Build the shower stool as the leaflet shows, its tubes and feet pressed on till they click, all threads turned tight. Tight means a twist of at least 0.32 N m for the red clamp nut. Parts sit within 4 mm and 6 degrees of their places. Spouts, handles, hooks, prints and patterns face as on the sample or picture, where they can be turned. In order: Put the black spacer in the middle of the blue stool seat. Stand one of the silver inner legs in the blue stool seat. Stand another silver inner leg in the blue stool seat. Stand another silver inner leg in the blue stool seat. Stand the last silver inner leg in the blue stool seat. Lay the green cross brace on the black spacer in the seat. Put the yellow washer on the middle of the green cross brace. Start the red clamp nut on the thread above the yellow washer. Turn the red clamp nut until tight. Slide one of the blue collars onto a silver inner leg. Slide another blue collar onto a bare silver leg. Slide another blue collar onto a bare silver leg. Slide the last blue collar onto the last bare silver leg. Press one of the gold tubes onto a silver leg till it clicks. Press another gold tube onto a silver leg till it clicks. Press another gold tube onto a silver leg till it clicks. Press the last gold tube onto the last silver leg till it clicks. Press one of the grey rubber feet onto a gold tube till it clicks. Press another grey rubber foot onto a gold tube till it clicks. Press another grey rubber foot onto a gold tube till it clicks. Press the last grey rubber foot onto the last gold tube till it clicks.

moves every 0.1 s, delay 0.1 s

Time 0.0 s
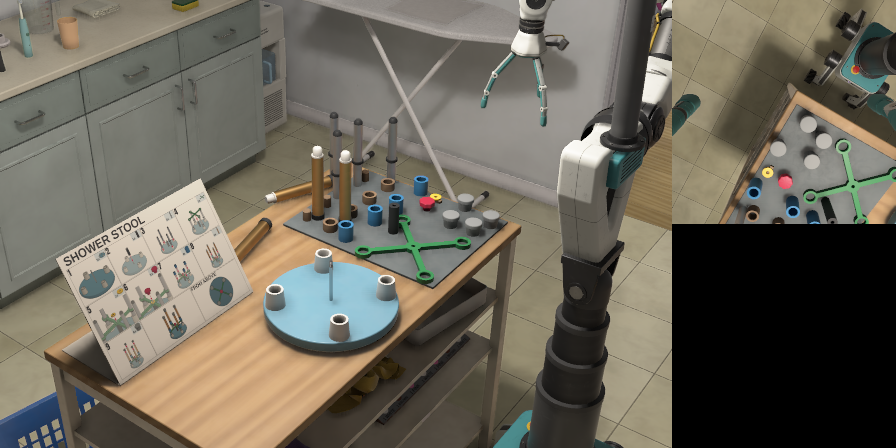C533 R614766803500600500439500421175t500404700i583548700m417548700e703690802

R500499498
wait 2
Re503500502
Re502498503
R500500498e502495504
Re502494504
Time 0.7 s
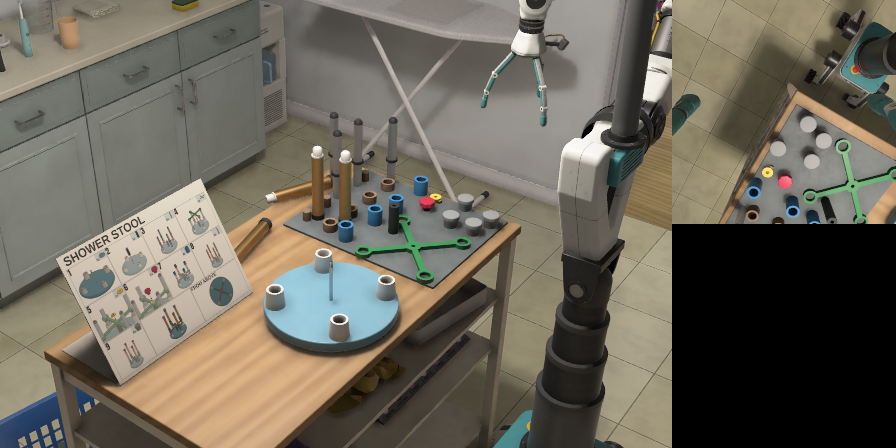C533 R614766803500600500439500421175t500404700i583548700m417548700e703688802

Re502492504
Re502490505
R500499499e501488505
Re501487506
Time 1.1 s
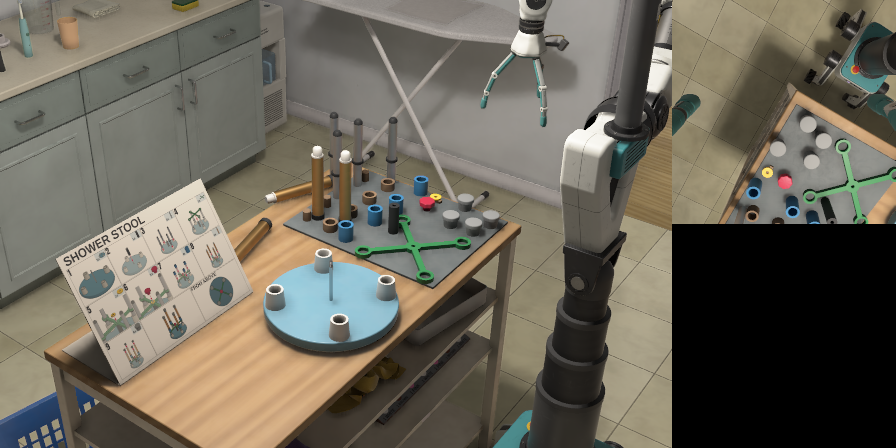C533 R614766803500600500439500421175t500404700i583548700m417548700e702683803

Re501486506
Re500485506
Re500485506
Re500485507
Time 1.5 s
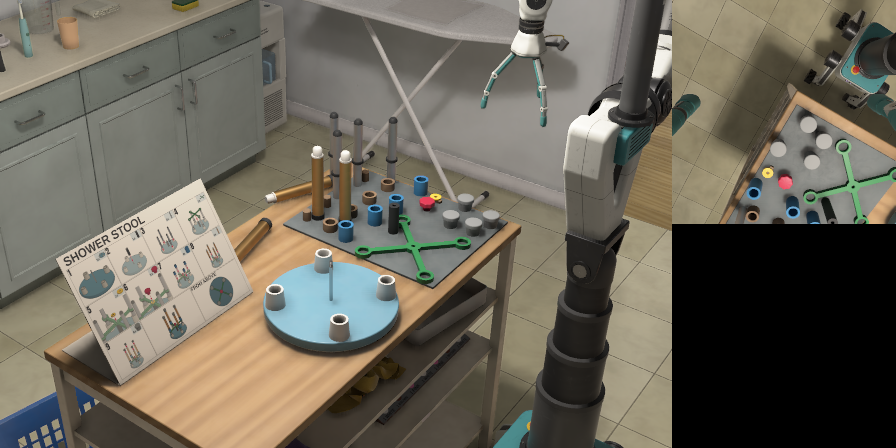C533 R614767803500600500439500421175t500404700i583548700m417548700e701677805

Re499484507
Re499484507
Re499484507
Re498484507
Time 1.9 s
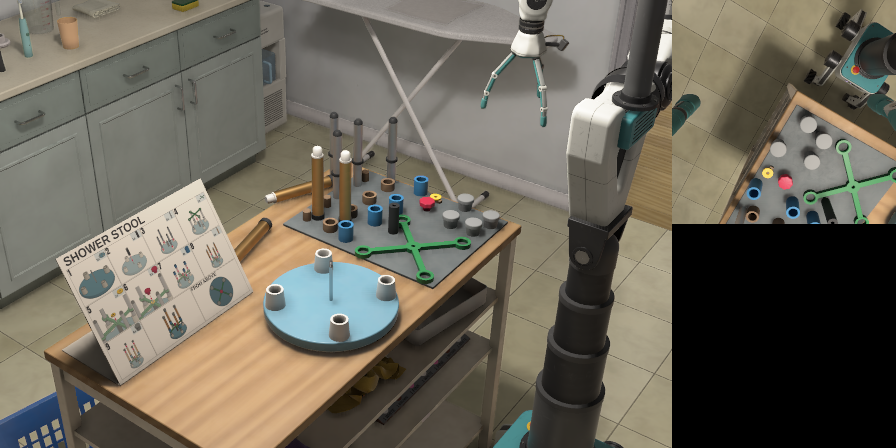C533 R614767803500600500439500421175t500404700i583548700m417548700e699670807

Re498484507
Re497484507
Re497484507
R500498498e497484507
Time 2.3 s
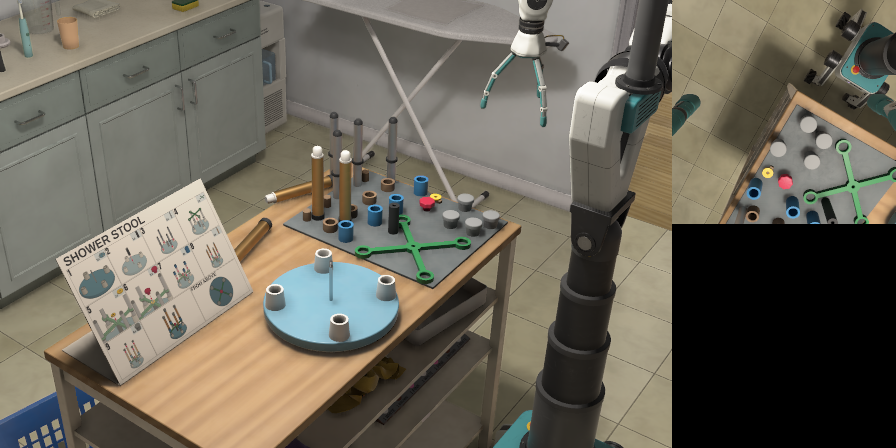C533 R614767803500600500439500421175t500404700i583548700m417548700e697663809

Re496484507
Re497486506
Re498489505
Re500493504
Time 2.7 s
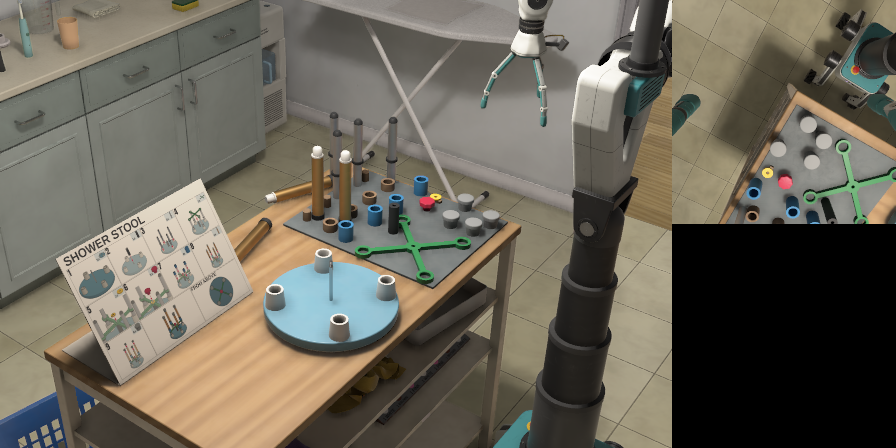C533 R614766803500600500439500421175t500404700i583548700m417548700e694656811

hold
R500498498e502497502
hold
hold
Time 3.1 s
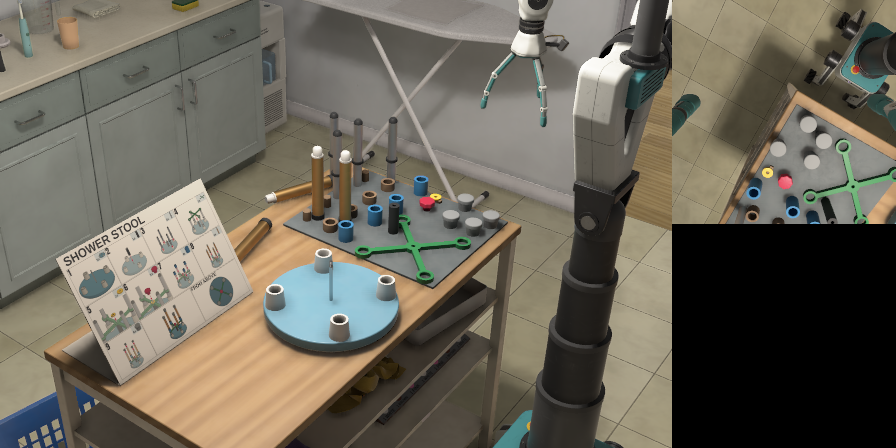C533 R614766803500600500439500421175t500404700i583548700m417548700e693654812

hold
hold
R496498504
R492498510
R487498516
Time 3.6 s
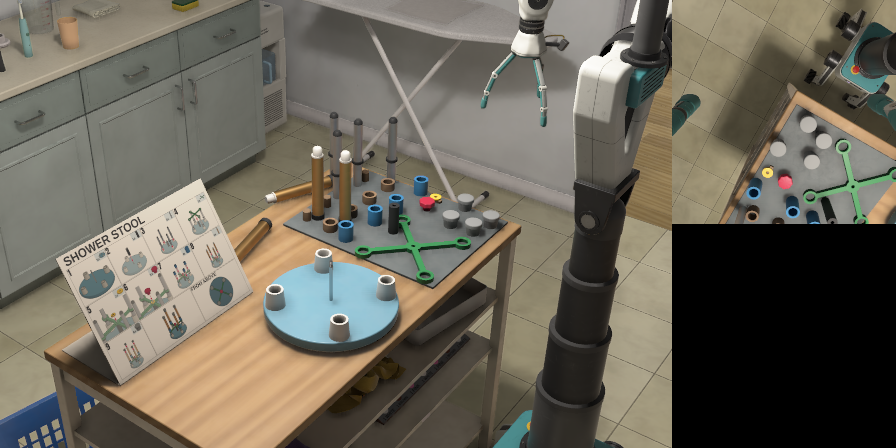C533 R614766804500600500439500421175t500404700i583548700m417548700e692654812

R485498520
R486499519
R489498515
R494499508
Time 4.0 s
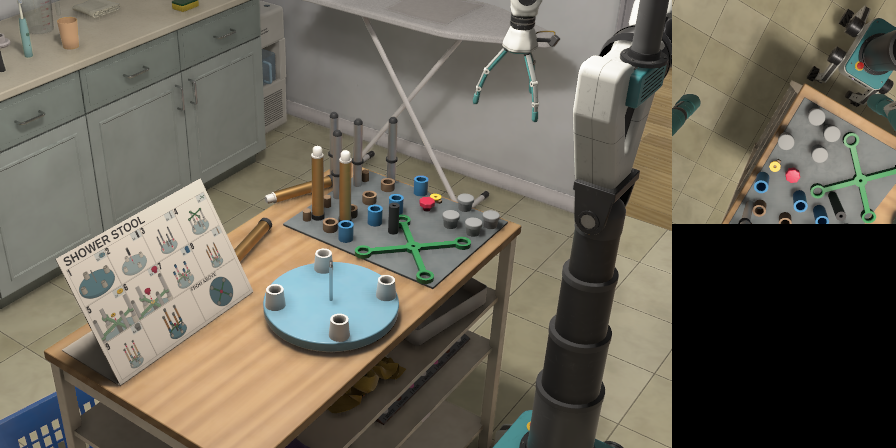C533 R609766811500600499439500421175t500404700i583548700m417548700e688653813

R497498503
hold
hold
hold
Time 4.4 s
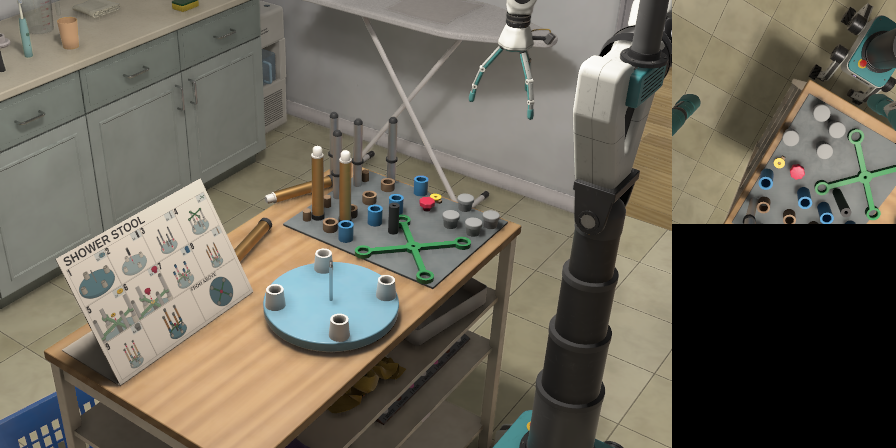C533 R608766813500600500439500421175t500404700i583548700m417548700e687653813

hold
hold
R500498496
hold
hold
R500498498
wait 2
B500500502
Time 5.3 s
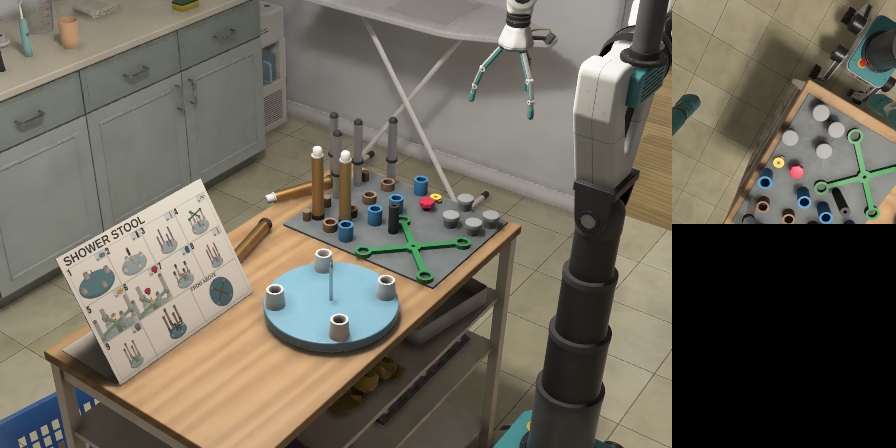C533 R608766812500600500439500421175t500404700i583548700m417548700e687653813

B498499509
B496498521
B493497533
B491497544
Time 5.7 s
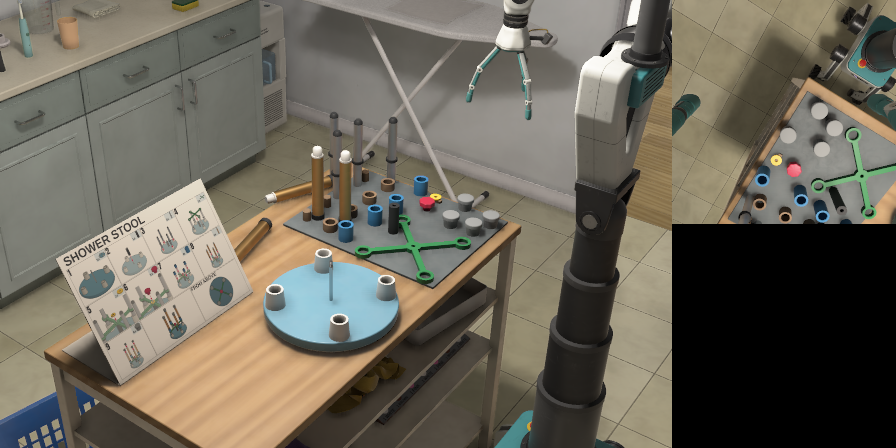C533 R604766810500600500443500418175t500404700i583548700m417548700e681653815

B490496555
B489495563
B487494569
B486493574
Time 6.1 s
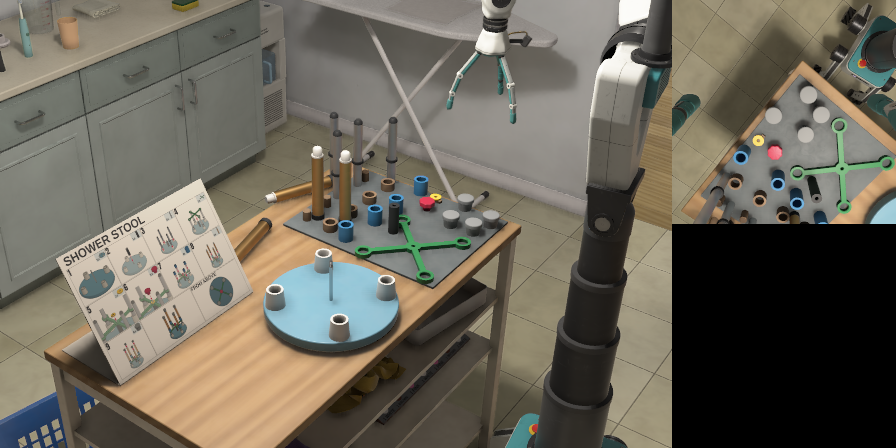C533 R588766802500600500458500409175t500404700i583548700m417548700e662653820

B486493576
B486494576
B486494574
B486494570
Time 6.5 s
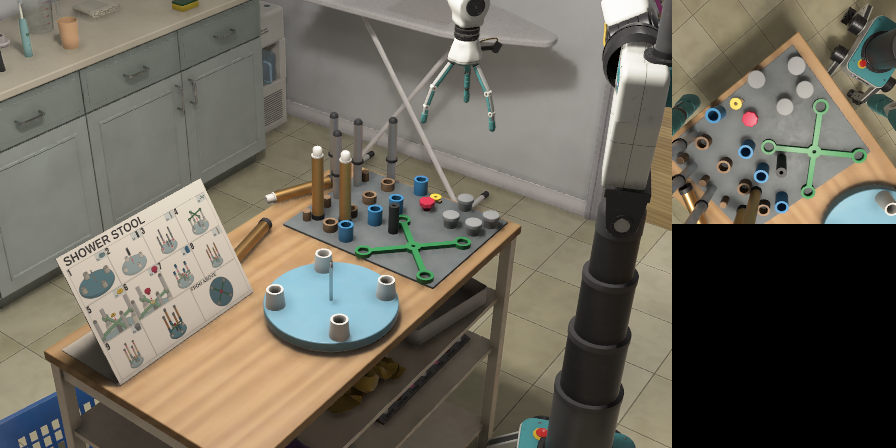C533 R570766786500600500480500402175t500404700i583548700m417548700e638653821

B488495564
B490495556
B491496547
B493497536
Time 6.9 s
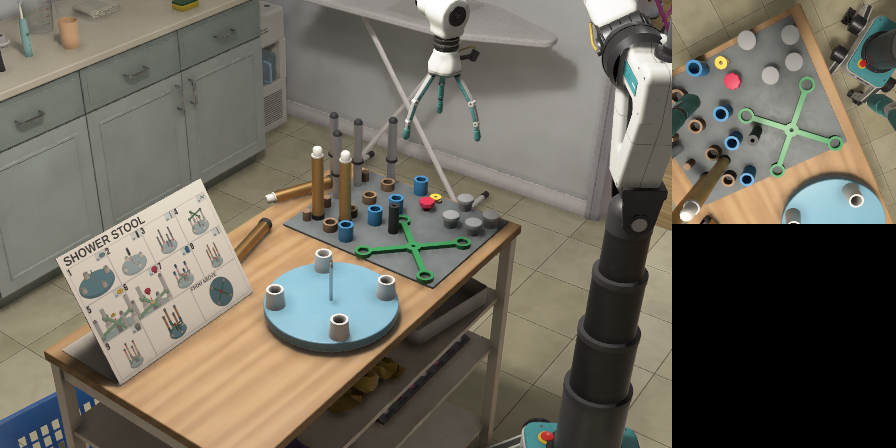C533 R557766769500600500500500400175t500404700i583548700m417548700e619653818

B495498524
B498499512
B499499507
B500498513
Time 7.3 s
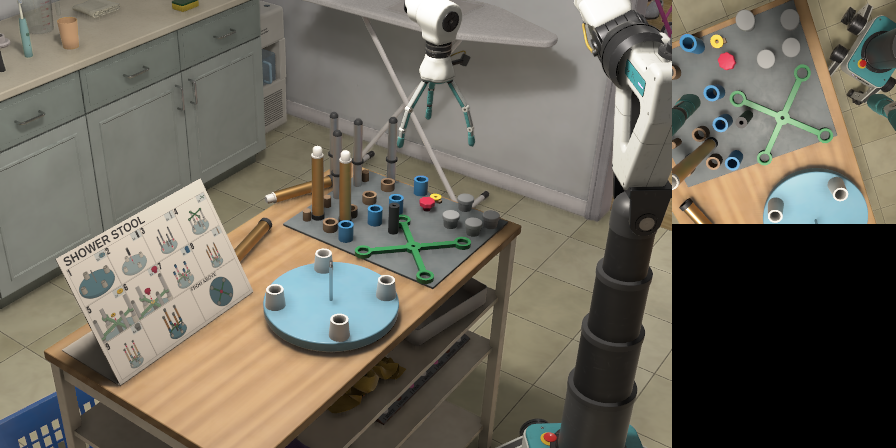C533 R555766765500600500505500400175t500404700i583548700m417548700e614653816

B499495525
B499492537
B498490549
B498488558
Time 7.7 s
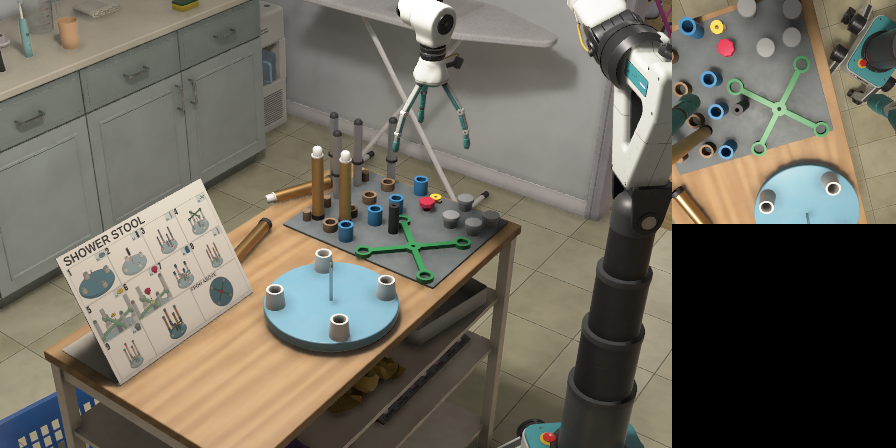C533 R549766758500600500513500401175t500404700i583548700m417548700e601653814

B498486565
B498485571
B498485575
B498485577
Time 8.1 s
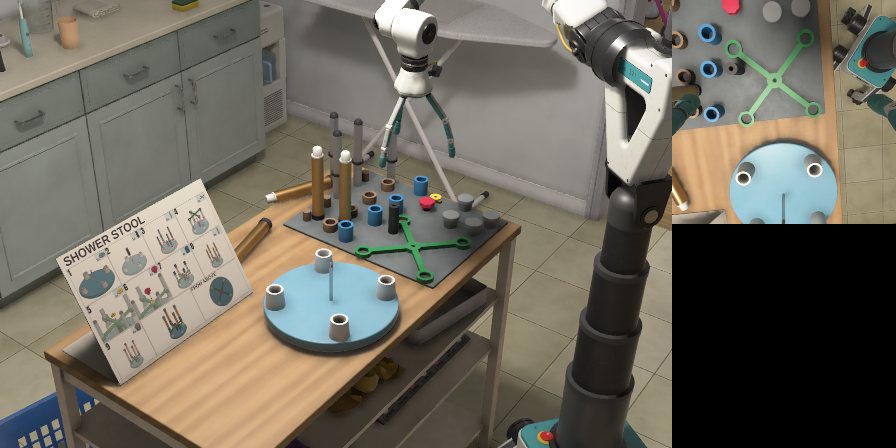C533 R535766738500600500536500407175t500404700i583548700m417548700e576653806

B498485576
B498485573
B499486568
B499488561
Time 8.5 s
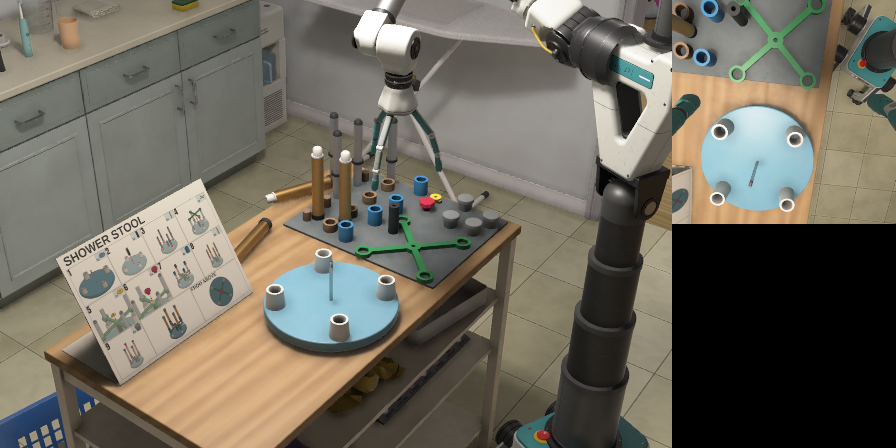C533 R528766716500600500556500417175t500404700i583548700m417548700e552653791

B499490552
B498492542
B499494531
B499496519
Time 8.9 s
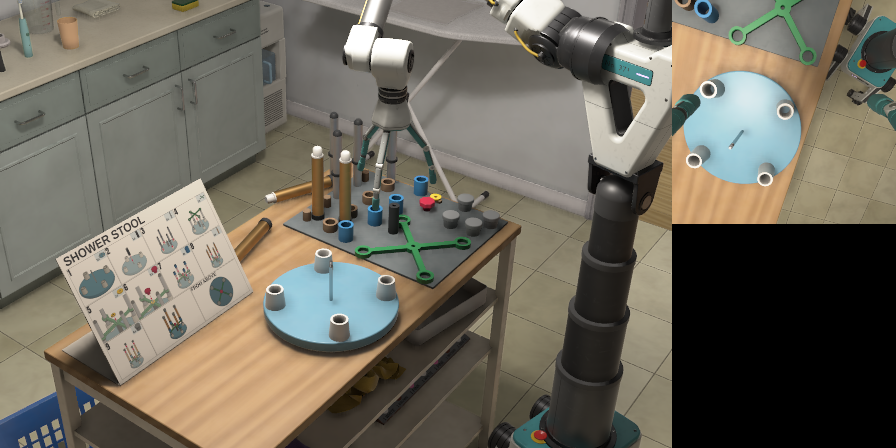C533 R526766702500600500566500425175t500404700i583548700m417548700e540653780

hold
hold
R502498501 B500500500
R503496506t500506500i495497500m505497500
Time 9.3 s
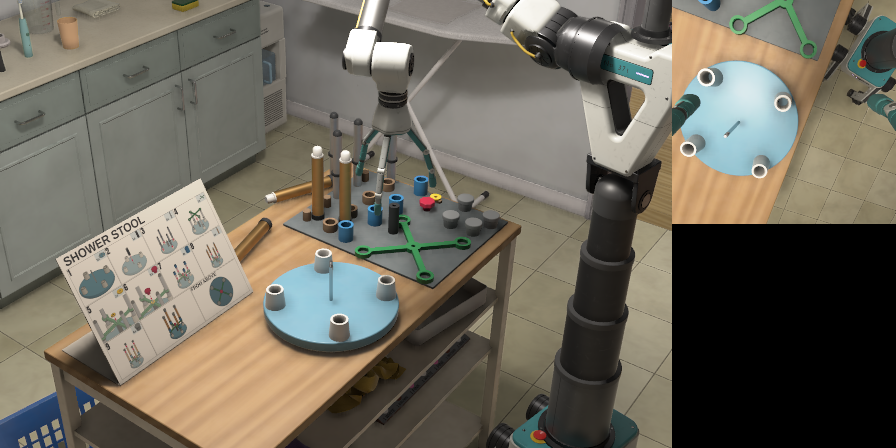C533 R526766701500600500567500426175t500404700i583548700m417548700e539653779

R503495514t500512500i490494500m510494500
R504505529t500512500i490494500m510494500
R506517543t500511500i491495500m509495500
R507528552t500511500i490495500m510495500
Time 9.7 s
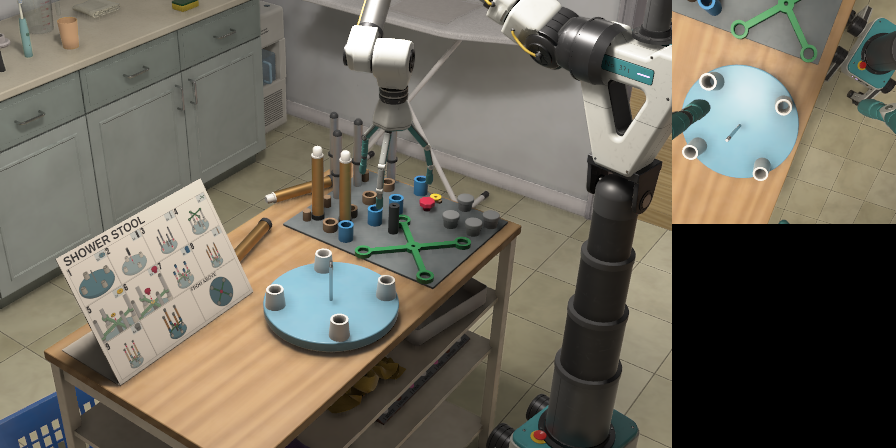C533 R526767709500600500567500426150t500419700i571541700m429541700e542658789

R508533554t500511500i491495500m509495500e522534551
R509535555t500511500i491495500m509494500e526513539
R510536555t500511500i491494500m509494500e527493526
R510536557t500511500i491494500m510494500
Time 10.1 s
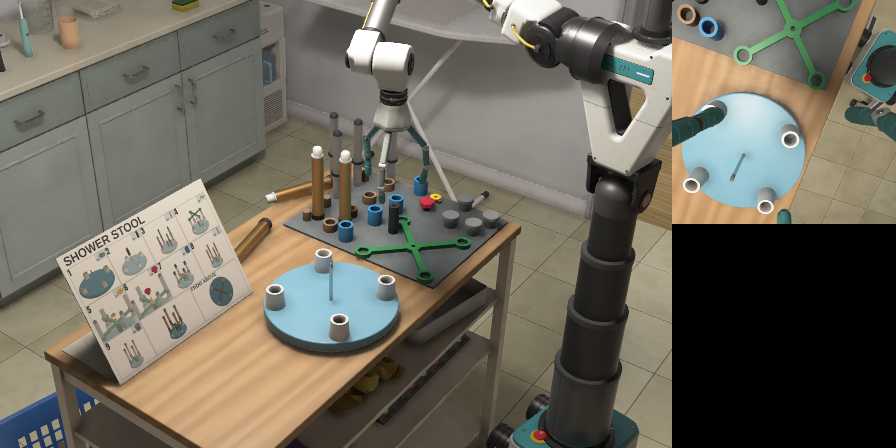C533 R528779728500600499567499426121t500434700i558534700m442533700e550664803

R509536558t500511500i490494500m510495500
R509535559t500511500i490495500m510495500
R508536560t500511500i490495500m510494500
R508536560t500512500i490494500m510494500e511488503
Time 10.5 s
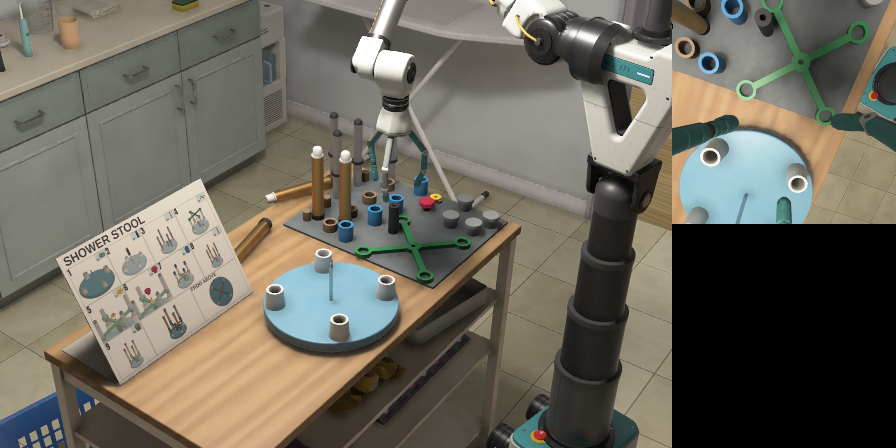C533 R530790745500600499567499426095t500448700i547527700m453527700e557658807

R508536560t500512500i490494500m510494500e507492502
R509536560t500512500i490494500m510494500
R508536559t500512500i489494500m511494500
R508536553t500506500i490494500m510494500
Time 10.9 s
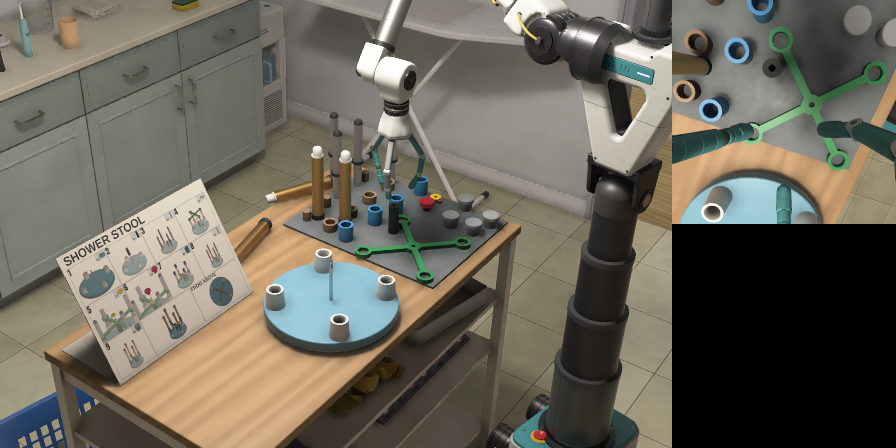C533 R533805768500600500567499426060t500466700i532519700m468518700e559656808

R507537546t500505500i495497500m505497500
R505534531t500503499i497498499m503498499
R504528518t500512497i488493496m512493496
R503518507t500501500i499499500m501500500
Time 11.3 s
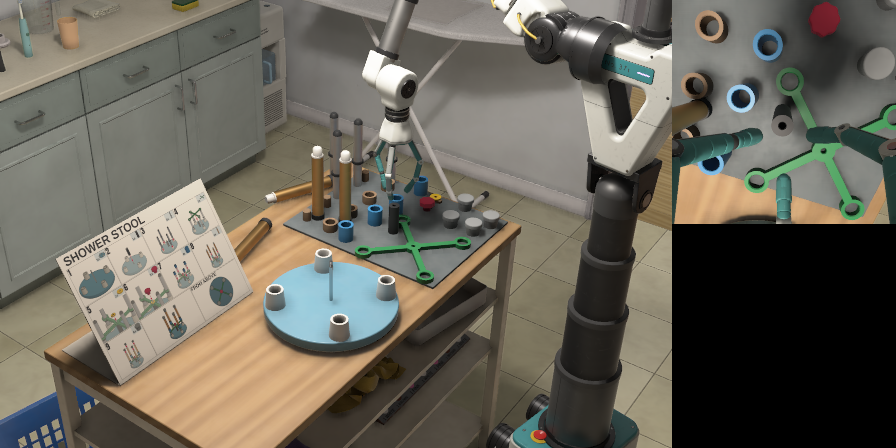C533 R534816780501600499567499426046t500471699i526515699m475515699e558663810

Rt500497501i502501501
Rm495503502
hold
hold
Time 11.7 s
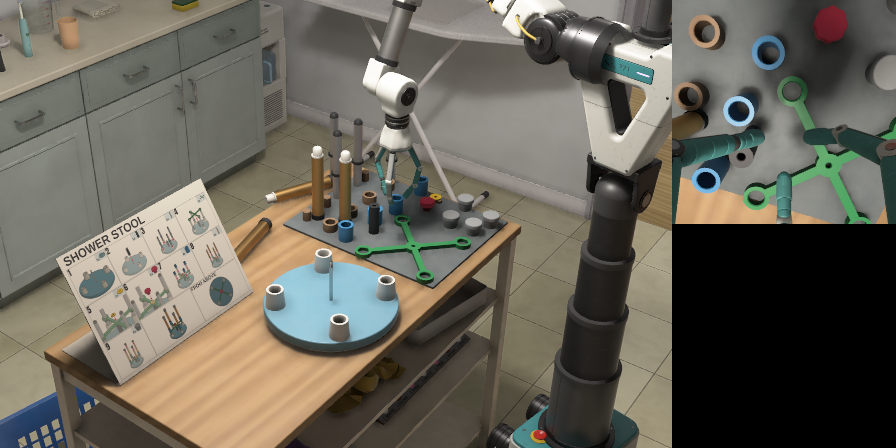C533 R534819782500600500567500426045t500471699i525514699m475515700e557664810

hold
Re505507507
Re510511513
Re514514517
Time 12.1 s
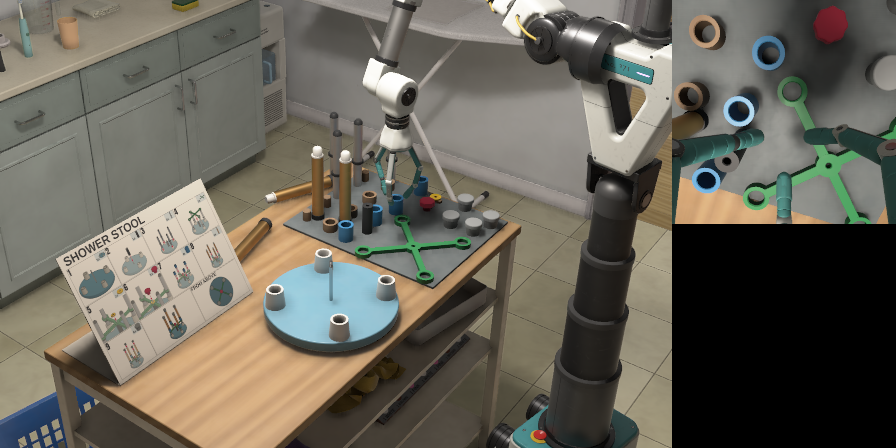C533 R534819782500600500567500426045t500471699i525514699m475515700e558665812

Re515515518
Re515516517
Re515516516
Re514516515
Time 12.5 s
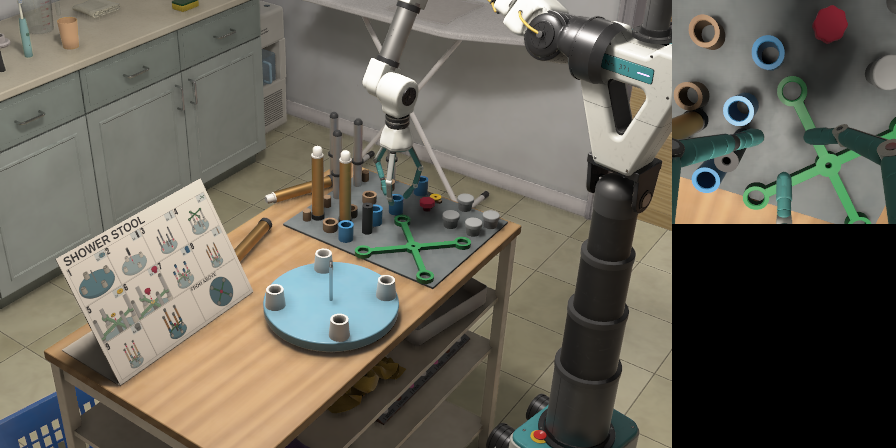C533 R534819782500600500567500426045t500471699i525514699m475515700e564670818

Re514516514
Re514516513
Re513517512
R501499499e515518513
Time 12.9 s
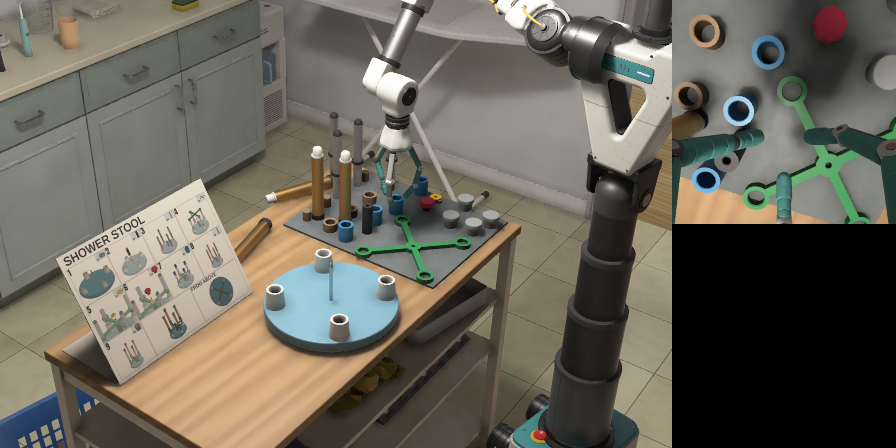C533 R534819782500600500567500426045t500471699i525514699m475515700e569674822

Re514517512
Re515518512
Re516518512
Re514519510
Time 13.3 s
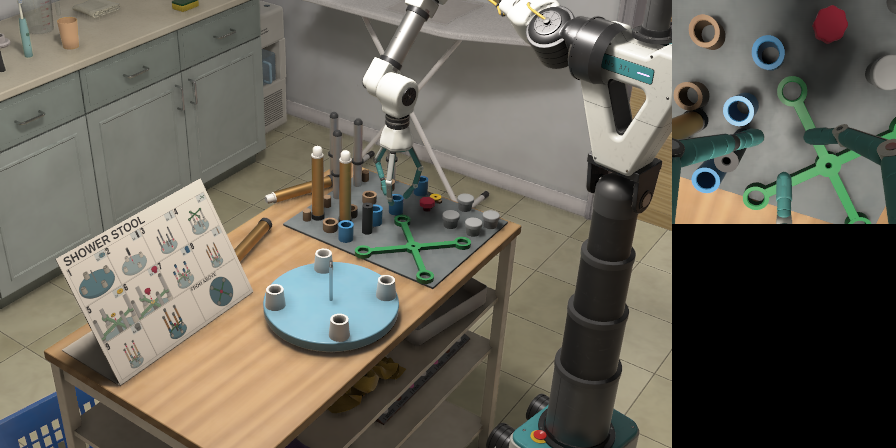C533 R534819782500600500567500426045t500471699i525514699m475515700e574680827

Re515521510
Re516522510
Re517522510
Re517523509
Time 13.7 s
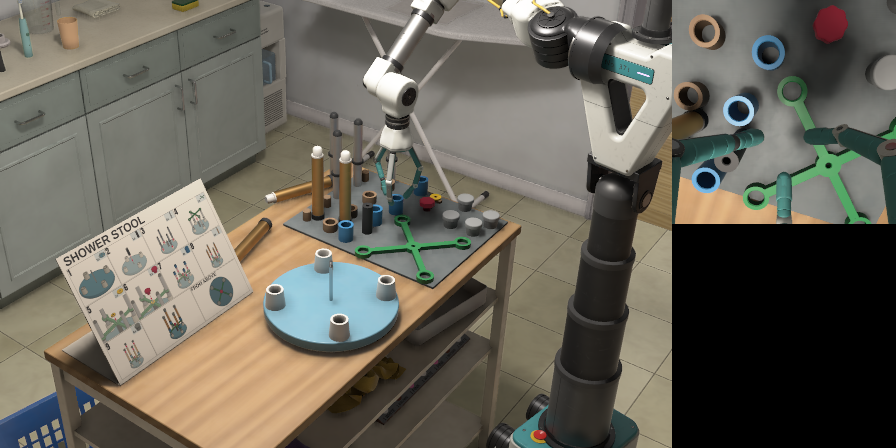C533 R534819782500600500567500426045t500471699i525514699m475515700e580687830

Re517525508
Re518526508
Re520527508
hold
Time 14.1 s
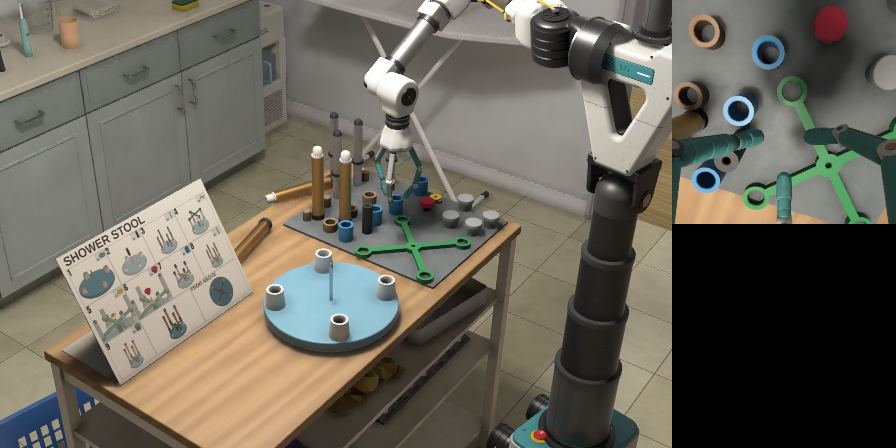C533 R534819782500600500567500426045t500471699i525514699m475515700e586695833

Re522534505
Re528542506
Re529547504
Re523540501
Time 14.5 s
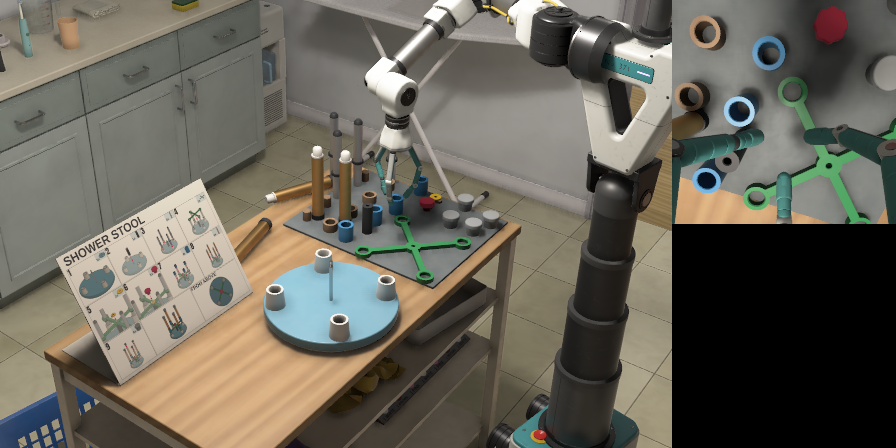C533 R534819782500600500567500426045t500471699i525514699m475515700e594706835

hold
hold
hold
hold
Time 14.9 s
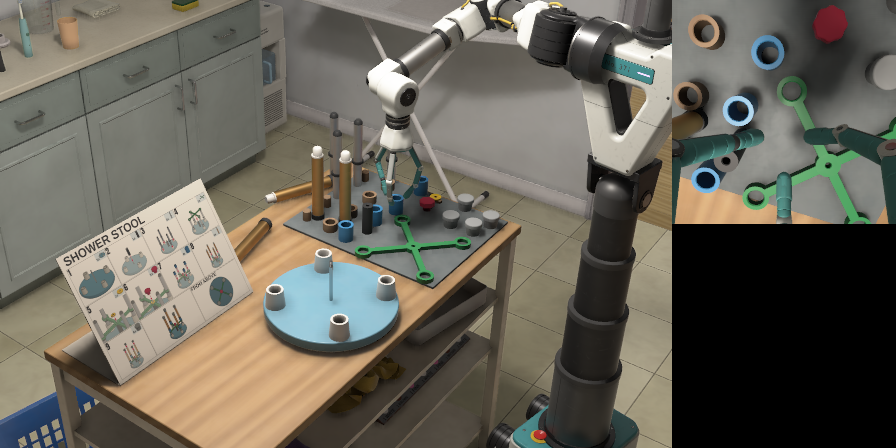C533 R534819782500600500567500426045t500471699i525514699m475515700e598712835

R500491499
R498483498e503499501
R492477497500503500500e500501500
R485477497500506500500e494501499
